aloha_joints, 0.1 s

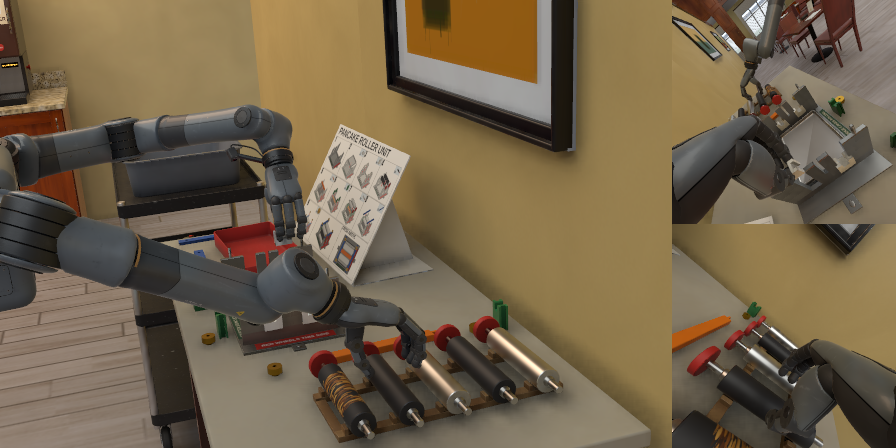R joints 63 101 -90 103 50 -17 58, 610 -501 68, 20 -3 -98, 98 -7 21, 50, tips 17 14 123, 27 80 124, 6 80 125, -16 80 121. L joints 80 41 -62 78 113 -72 -47, 612 -4 138, 0 0 -100, 12 99 0, 5, tips 17 -36 123, 24 -58 124, 6 -59 124, -15 -73 121. Torso joints 614. Base. Camera 142 -1558 666, 34 89 -31, 92 -38 -8
[1.403, 0.713, -1.082, 1.361, 1.972, -1.252, -0.828, 0.06, 0.017, -0.036, 0.123, 0.024, -0.058, 0.124, 0.006, -0.059, 0.124, -0.015, -0.073, 0.121, 1.093, 1.766, -1.578, 1.789, 0.881, -0.294, 1.010, 0.52, 0.017, 0.014, 0.123, 0.027, 0.080, 0.124, 0.006, 0.080, 0.125, -0.016, 0.080, 0.121, 0.614, 0.000, 0.000, 0.000]

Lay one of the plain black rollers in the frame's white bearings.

[1.405, 0.714, -1.085, 1.366, 1.968, -1.248, -0.821, 0.02, 0.018, -0.039, 0.122, 0.024, -0.057, 0.124, 0.006, -0.058, 0.123, -0.015, -0.073, 0.121, 1.092, 1.766, -1.578, 1.789, 0.881, -0.294, 1.010, 0.52, 0.017, 0.014, 0.123, 0.026, 0.080, 0.124, 0.006, 0.081, 0.124, -0.016, 0.081, 0.121, 0.614, 0.000, 0.000, 0.000]
